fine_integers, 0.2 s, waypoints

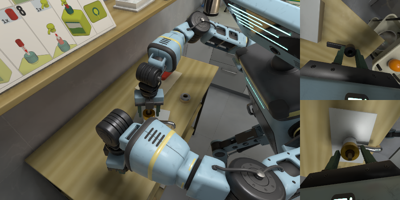R 570 2 115, 1 0 -100, -100 -8 -1, 63. L 649 236 130, 0 0 -100, 12 99 0, 33. Base. Camera 559 495 698, 1 -70 -71, -100 -2 0
57040,179,11498,-23089,21246,-53,6286,64930,23613,12980,1884,31332,31,3274,0,0,0

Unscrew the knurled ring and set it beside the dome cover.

57050,177,11498,-19941,24294,53,6286,64924,23608,13012,1883,31331,28,0,-3,-10,0
